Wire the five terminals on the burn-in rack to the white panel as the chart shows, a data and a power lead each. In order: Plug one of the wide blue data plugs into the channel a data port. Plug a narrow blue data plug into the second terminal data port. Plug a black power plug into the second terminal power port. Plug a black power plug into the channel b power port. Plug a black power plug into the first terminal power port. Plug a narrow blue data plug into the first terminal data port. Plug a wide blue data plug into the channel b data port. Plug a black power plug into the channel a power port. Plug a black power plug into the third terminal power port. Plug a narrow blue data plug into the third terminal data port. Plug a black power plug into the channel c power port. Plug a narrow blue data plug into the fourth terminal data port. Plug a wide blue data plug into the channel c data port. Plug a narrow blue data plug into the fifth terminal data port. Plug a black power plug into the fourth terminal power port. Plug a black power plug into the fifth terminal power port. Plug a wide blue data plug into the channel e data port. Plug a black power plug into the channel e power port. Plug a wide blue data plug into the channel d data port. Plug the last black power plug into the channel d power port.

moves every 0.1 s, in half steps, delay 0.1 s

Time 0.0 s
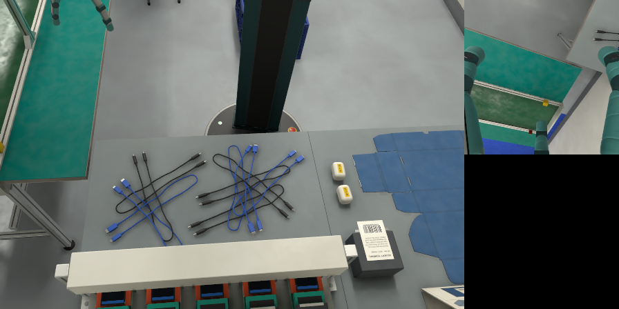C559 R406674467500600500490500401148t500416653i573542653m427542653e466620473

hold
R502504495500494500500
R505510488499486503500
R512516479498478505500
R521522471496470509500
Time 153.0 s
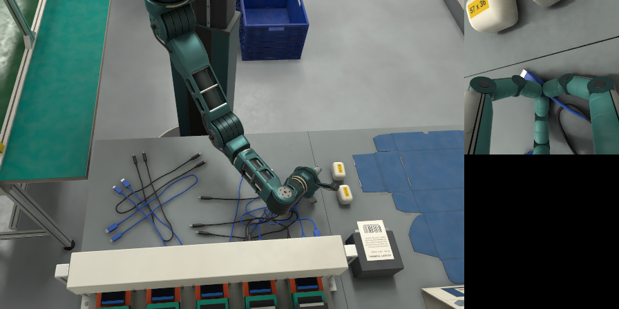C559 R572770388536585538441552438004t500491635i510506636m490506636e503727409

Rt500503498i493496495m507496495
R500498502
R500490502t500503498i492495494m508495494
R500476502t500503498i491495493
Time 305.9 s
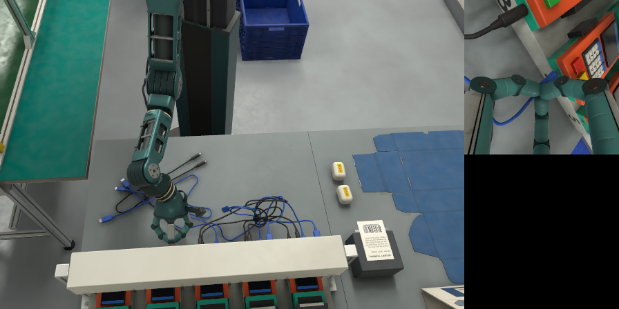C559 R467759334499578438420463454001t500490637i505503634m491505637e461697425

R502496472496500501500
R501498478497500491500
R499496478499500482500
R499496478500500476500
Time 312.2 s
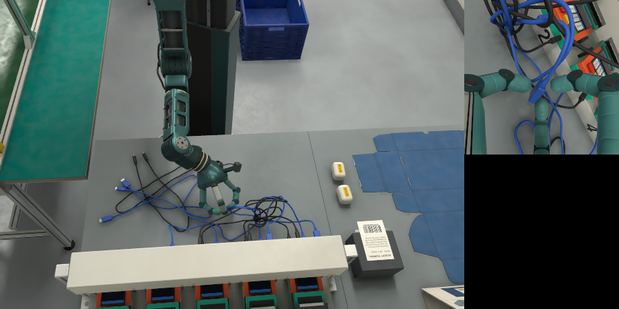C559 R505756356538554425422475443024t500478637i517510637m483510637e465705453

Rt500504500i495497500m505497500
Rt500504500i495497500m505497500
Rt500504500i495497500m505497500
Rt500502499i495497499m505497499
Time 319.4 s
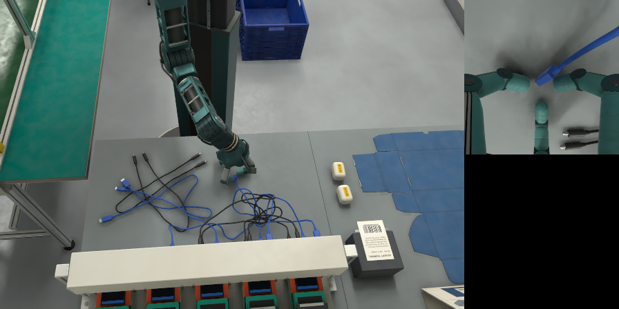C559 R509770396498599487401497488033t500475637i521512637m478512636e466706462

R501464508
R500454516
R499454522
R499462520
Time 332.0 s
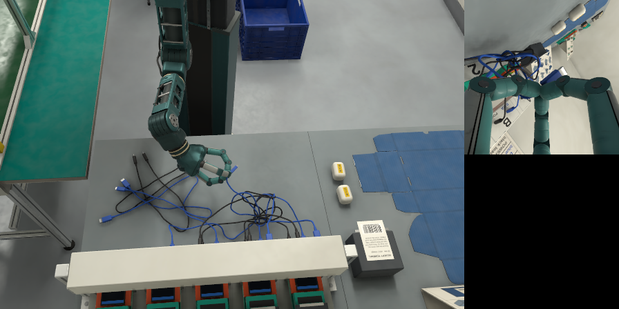C559 R507738378592530474537412529001t500490636i506504633m492505637e465706465

R493482491518528485500
R496484489518528485500
R496482489518528485500
R496482489520528485500
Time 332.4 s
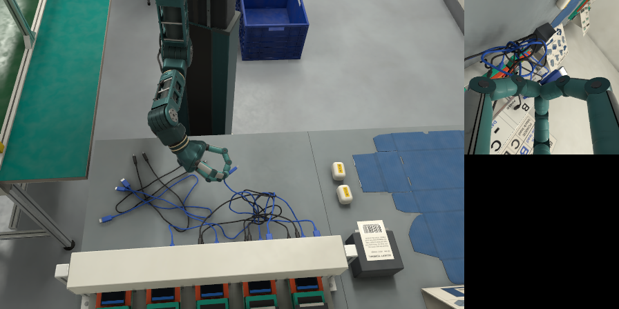C559 R506734376587525458531405509001t500490636i506503633m492505637e465706467

R496482487520528485500
R496484487518528485500t500506496
R496484487518528485500
R494484487520528485500m509495493
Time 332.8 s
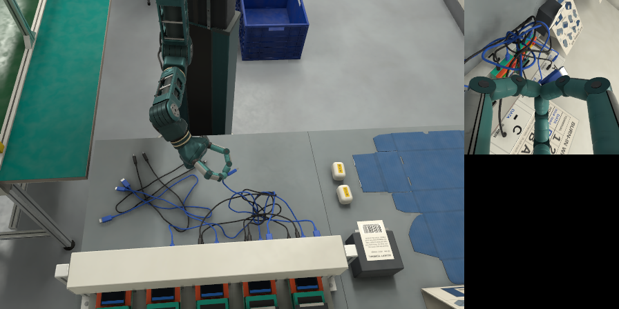C559 R505731372580522444520403489001t500490636i506503633m492505637e465706469

R494482485520528485500t500507495i495497497m510494492
R494482483520526485500t500508495i494496496
R496484483520526485500m511494491
R494484483518528485500
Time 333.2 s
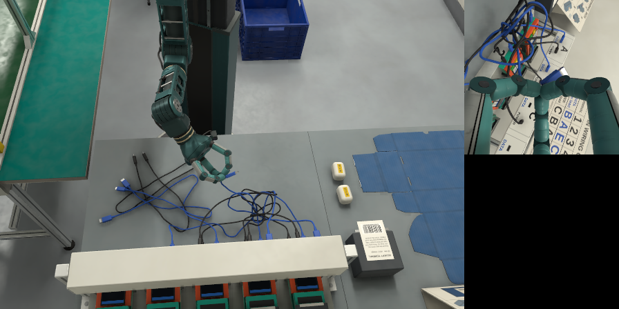C559 R504727369570523432504404472001t500490637i506503633m492505637e465706468

R494484483518528485500t500508494i493496495
R495484481520528485500
R495486479520528485500
R495486477520526485500
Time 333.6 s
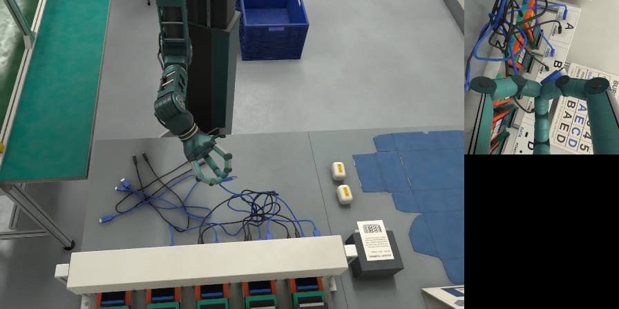C559 R502724365557527422486410459001t500490637i506503634m492505637e465706466

R495486477520526485500
R495486477520528485500
R495486477520528485500
R495488477520528485500
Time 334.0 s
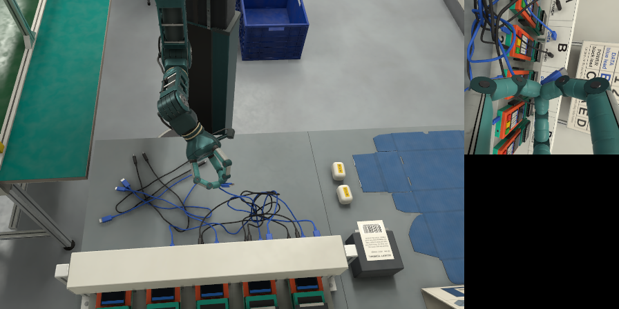C559 R501721359544533417467420450001t500490637i506503634m492505637e465706462

R496488475520526485500
R494490473522526487500m512493491
R494492471522528487500
R496494471522528487500
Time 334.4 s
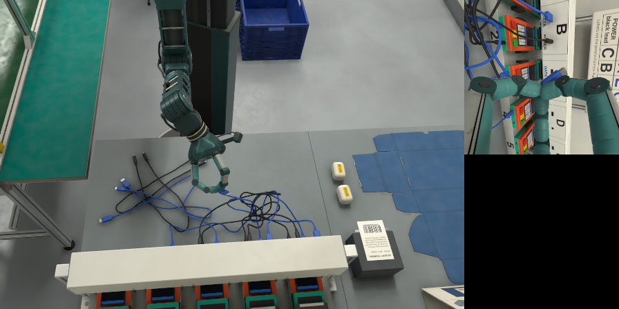C559 R500719354531543415449432447000t500490637i506503634m492505637e466705454

R496498471524526487500t500509494
R496502471524524487500
R500510472526524490500
R502516474528524490500m512493490
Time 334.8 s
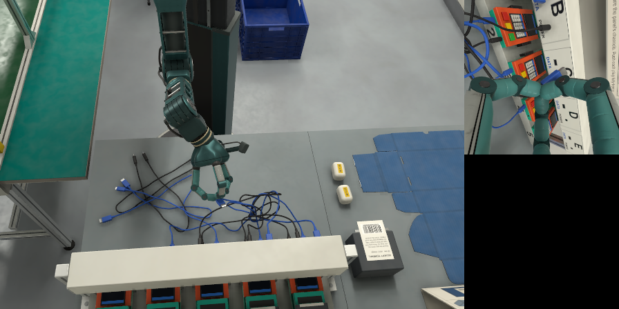C559 R499720348519555419433447448000t500491637i506503634m492505638e468704445

R502518476527524492500
R502520476529522494500
R502518474529520494500
R502516472527518496500
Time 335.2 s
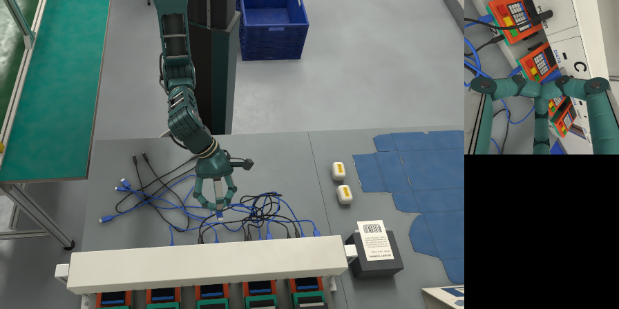C559 R499725343509571430421462451000t500491637i506503634m492505638e470700434

R503514468519514497500
R504514460508506499500
R503510466
R501504482
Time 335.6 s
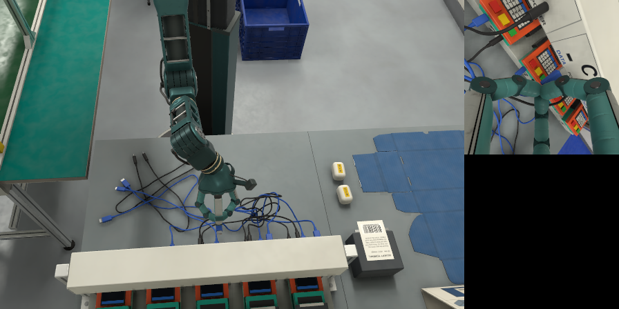C559 R500728335505578438417469454000t500491637i506503634m492505638e471696425

hold
hold
hold
hold
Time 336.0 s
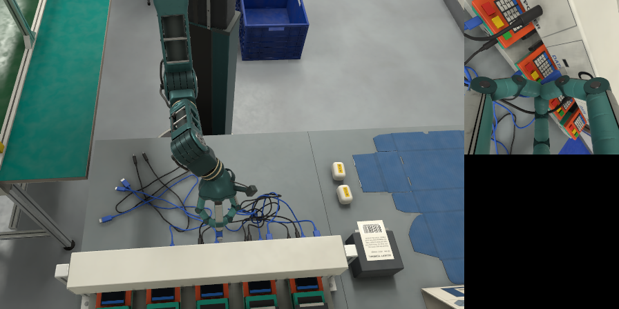C559 R500728334505578437417469454000t500491637i506503634m492505638e471696425

R505504491504502501500
R511506481508504501500
R509506483
R501506490
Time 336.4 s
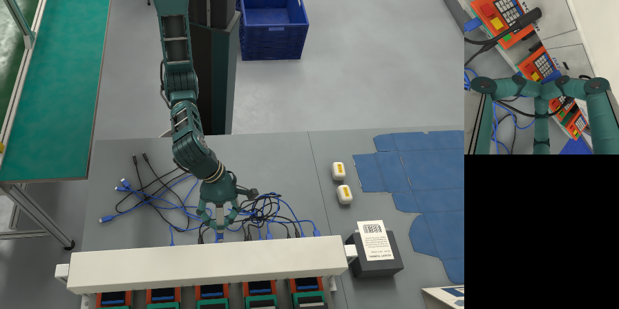C559 R501729332504580440416470454000t500491637i506503634m492505638e472695422

R495506495
R494504497
R494504497
R495504495
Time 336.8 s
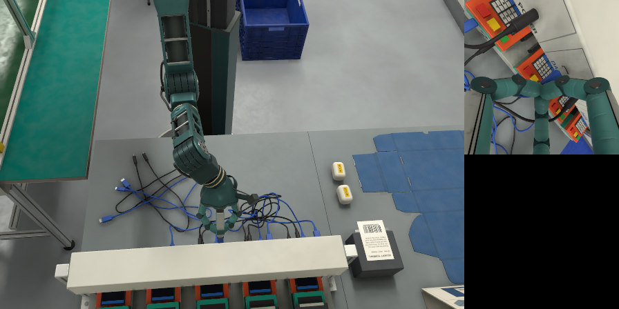C559 R500730331504580440416470454000t500491637i506503634m492505638e472694421

R499498494
R501490494
R501486492
R501484490
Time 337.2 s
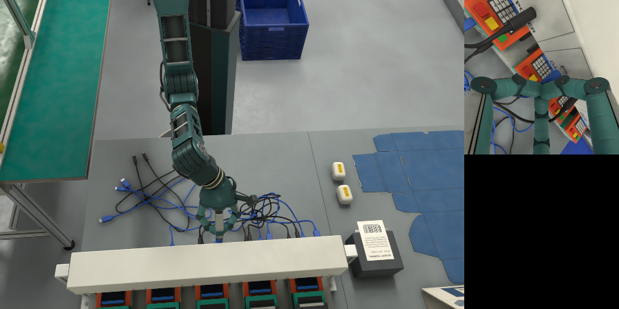C559 R500730330504580440416470454000t500491637i506503634m492505638e472693420

hold
hold
hold
R499492490497500504500
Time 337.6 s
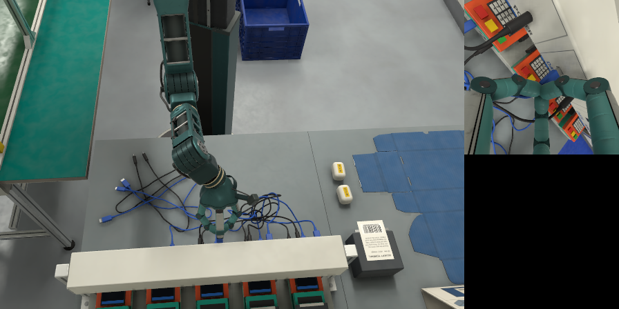C559 R500729330504580441416470454000t500491637i506503634m492505638e472693419

R500488486497500508500
R501490480498502512500
R501492478498502512500
R501496478497500508500
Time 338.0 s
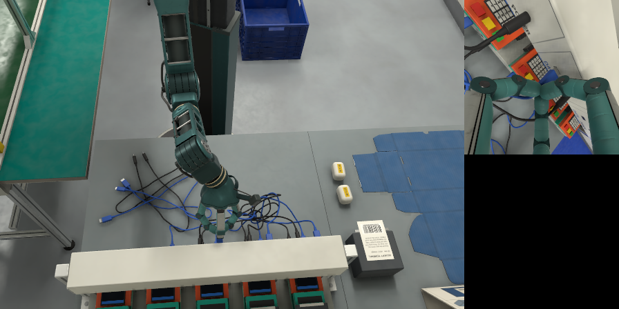C559 R500727329499581441418465454001t500490637i506503634m492505637e474691417

R500498476
R499498478497500491500
R497498477499500482500
R497498477500500476500
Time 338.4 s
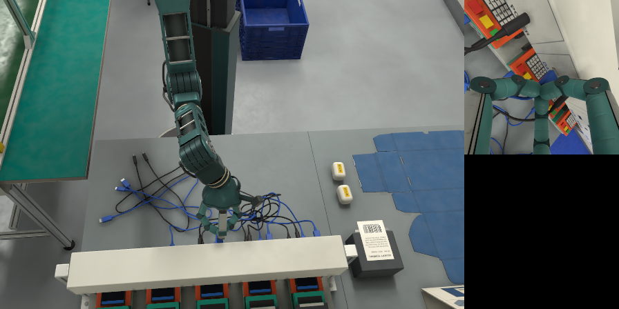C559 R500727329501581441418467454001t500490637i505503634m491505637e473691417

R497498477499502478500
R499500478497502493500
R501500480497500508500
R500502484496500512500
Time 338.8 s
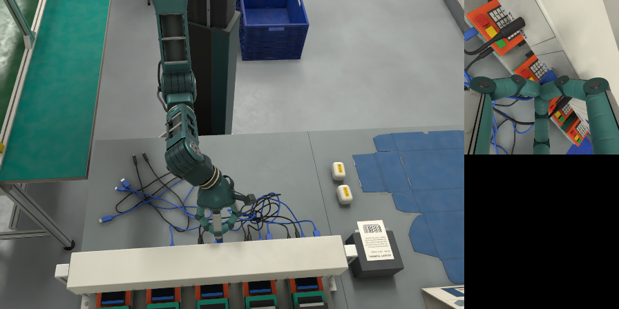C559 R500727329508581441415475454001t500490637i505503634m491505637e472692417

R501506490497500508500
R501506496
R500506500
R500504500
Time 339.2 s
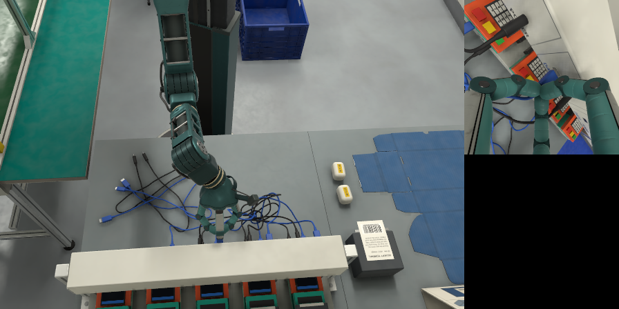C559 R500728329504580440416470454001t500490637i505503634m491505637e472693419

hold
hold
R501498496498500512500
R501496494498500524500
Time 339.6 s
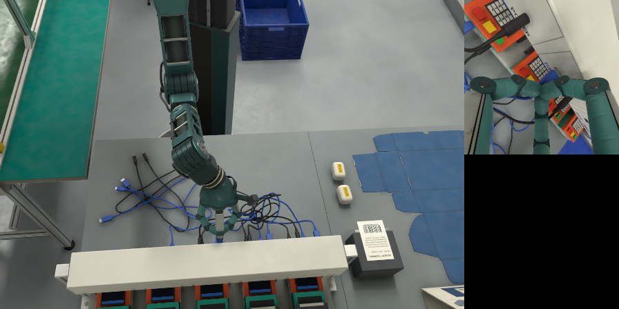C559 R500728329503580440416470455001t500490637i505503634m492505637e473693419

R502494488499500522500
R501494482498500512500
R499494478497500506500
R500494476498500502500
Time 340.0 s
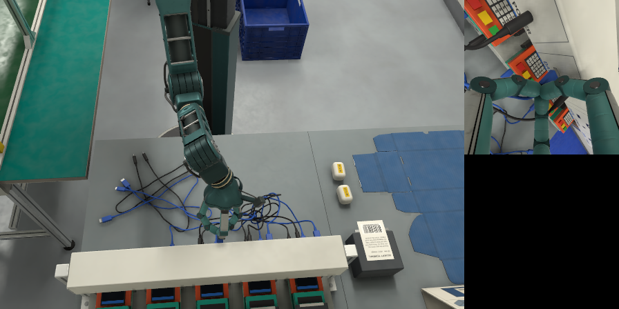C559 R500727329493580440421459454001t500490637i505503634m491505637e476691417

R500496476499500494500
R497498477498502488500
R497498477499502482500
R497498477499500478500
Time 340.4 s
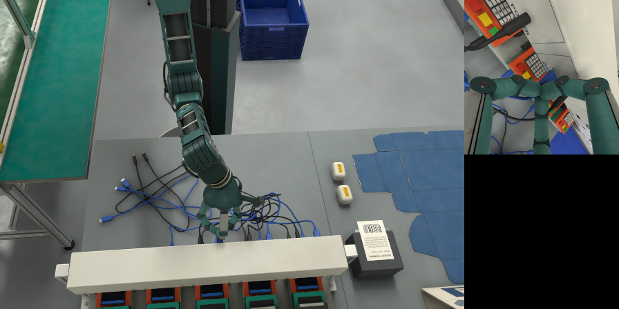C559 R500727329497580441419464454001t500490637i505503634m491505637e474691417

R497498477499500478500
R497500477499500478500
R497500477499500480500
R497498477498502484500
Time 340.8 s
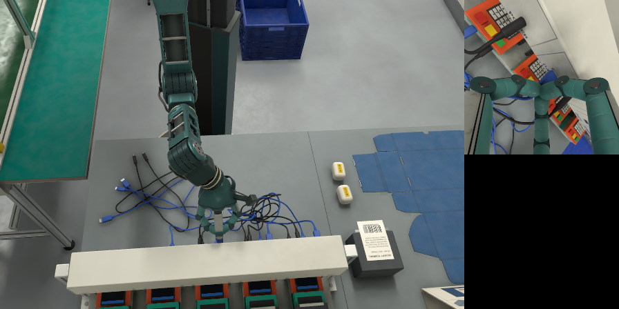C559 R500727329511581442414478454001t500490637i505503634m491505637e471692417

R497498477498502490500
hold
R499500478497500510500
R501500480495500519500
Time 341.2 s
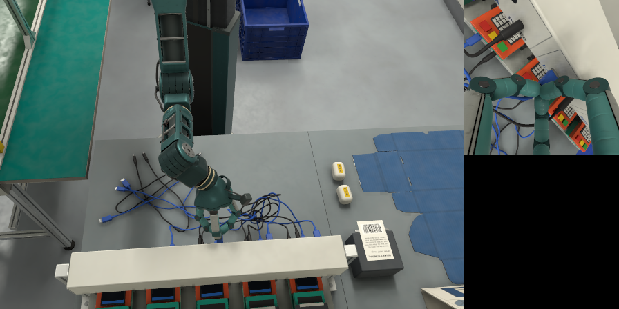C559 R500727329514580442413482454001t500490637i505503634m491505637e470692417

R502502484495502519500
R501506490496502514500
R500508498499500508500
R498506502
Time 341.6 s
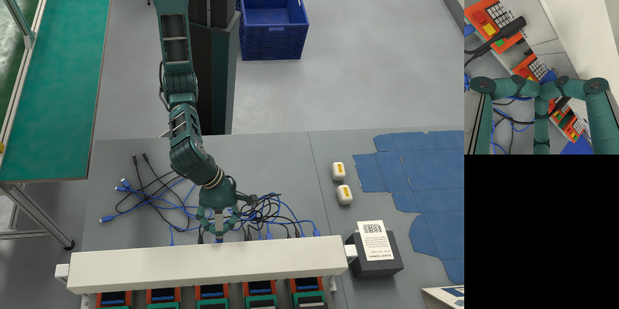C559 R500727329504580440416471455001t500490637i505503634m491505637e472692418

hold
R500502500
hold
hold
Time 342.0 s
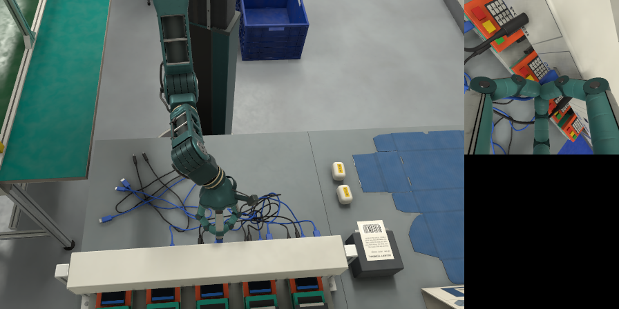C559 R500728329504580440416470454001t500490637i505503634m492505637e472693419

R499500508
R497500518
R496502524500500500500
R497498520
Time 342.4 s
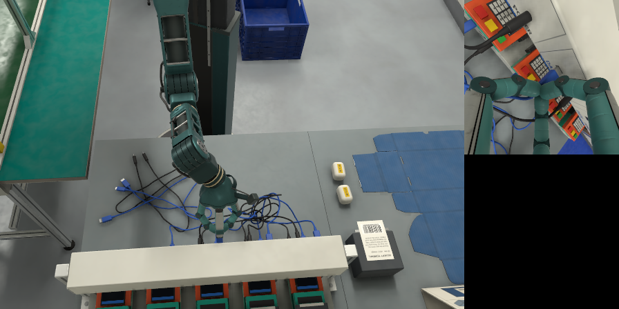C559 R500728331504580440416470454000t500490637i505503634m492505637e472694421

R498498512
Rt500508495i494497496m511494492
Rt500507495i496498497m509495493
hold
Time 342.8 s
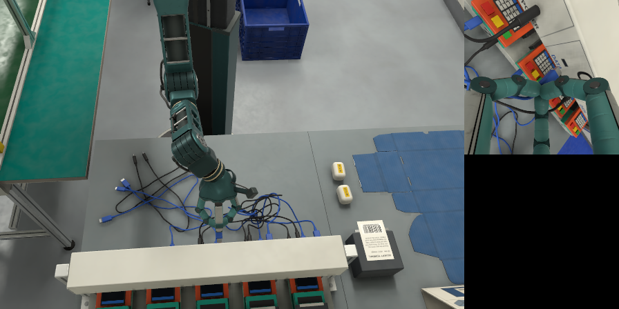C559 R500728334504580440416470455000t500490637i505503634m492505637e472695423

hold
R500496498499500492500
R503494492500498484500
R501492490501498478500
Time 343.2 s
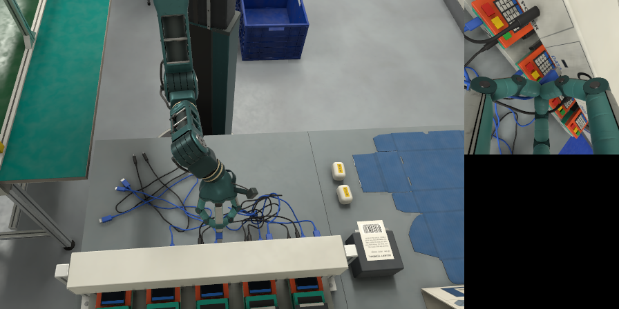C559 R500728333507580440415474454001t500490637i505503634m492505637e471695422

R502490488501498478500
R499498492500498484500
R499504494
R497506495
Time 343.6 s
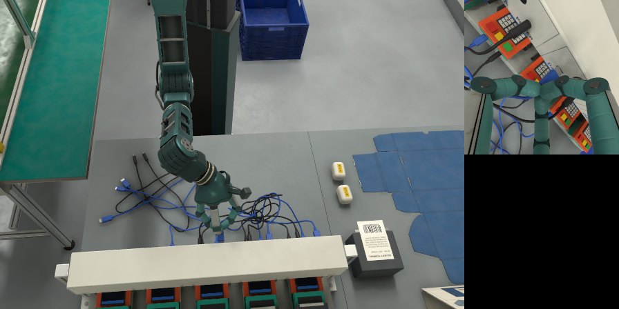C559 R501727331519578441413485453001t500490637i505503634m492505637e469694421

R497506495
R497506495
R497508495
R499504494
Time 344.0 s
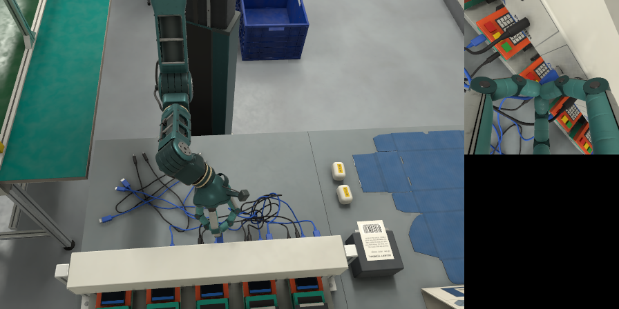C559 R500728330519578441413485453001t500490637i505503634m492505637e468694420

R501500492
R501498492t500508495i495497496m511494492
R501500490t500508494i494496495m512493491
Rt500509493i493496494m513493490
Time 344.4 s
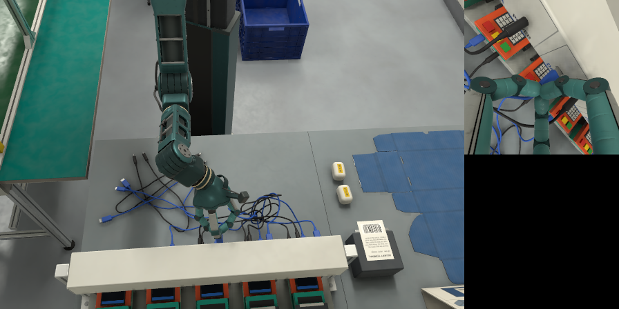C559 R500729330519579441413485453001t500490637i505503634m492505637e469694420

R501500490
hold
Rt500509494
hold
R502498486499500504500
R502496484499500508500
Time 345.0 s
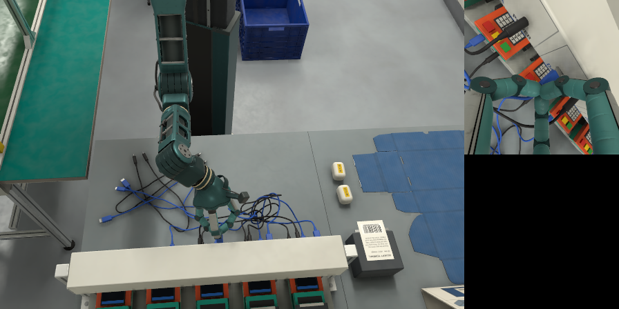C559 R500729330518579441413485453000t500490637i505503634m492505637e469693419

R503494480497500510500
R504496474496500512500
R504496472497500510500
R504496470
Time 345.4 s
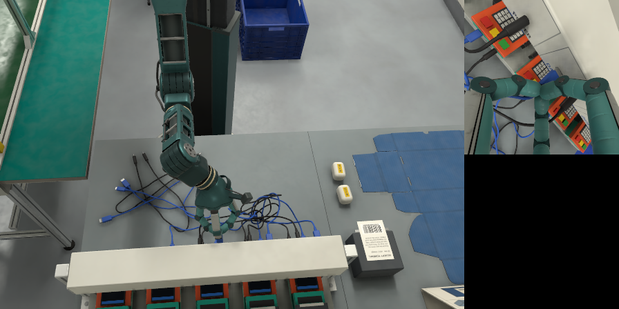C559 R500728330512580441415479452001t500490637i505503634m491505637e470692418

R502498470497502493500
R502498470499502482500
R500498470500500476500
R500498470497500477500
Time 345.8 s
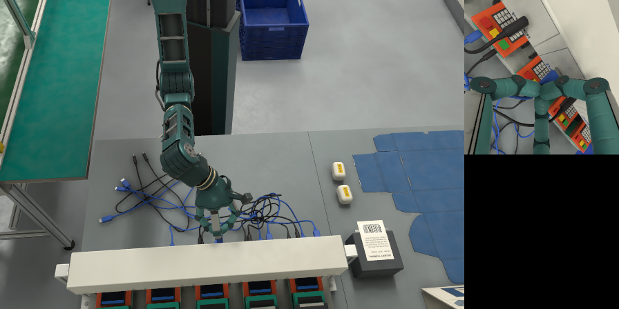C559 R500728329518580442413485453001t500490637i505503634m491505637e468692418

R502498470496502489500
R504498470497502506500
R506500477496500512500
R503502482497500508500
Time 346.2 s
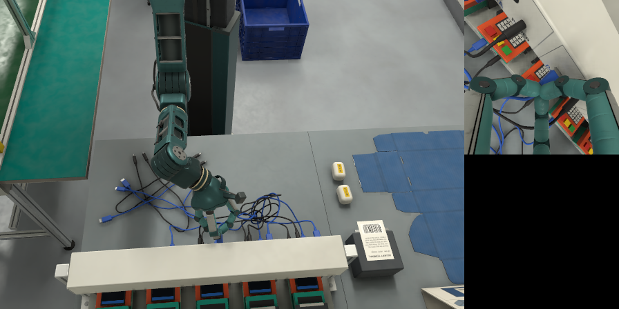C559 R500728329521579442413488453001t500490637i505503634m491505637e468692418

R501504492
R500502498
R500502498
R500502498500500502500
